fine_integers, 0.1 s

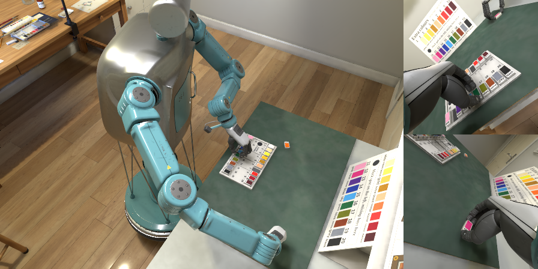R 559 -395 26, 0 0 -100, 49 87 0, 26, tips 15 27 124, 21 68 125, 4 68 125. L 377 -48 46, 0 0 -100, -96 27 0, 20, tips 15 -28 124, 21 -63 125, 4 -63 125. Base. Camera 446 -887 1102, -17 64 -75, 96 27 1
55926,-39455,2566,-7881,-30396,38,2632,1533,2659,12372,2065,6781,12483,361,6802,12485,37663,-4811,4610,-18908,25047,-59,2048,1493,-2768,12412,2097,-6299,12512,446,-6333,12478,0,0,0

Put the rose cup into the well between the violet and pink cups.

55926,-39456,2866,-7881,-30396,37,1174,1733,4859,11672,2065,5281,11983,477,5835,12189,37663,-4810,4410,-18904,25046,-53,1596,1492,-3073,12412,2100,-6160,12518,445,-6149,12487,8,9,-1
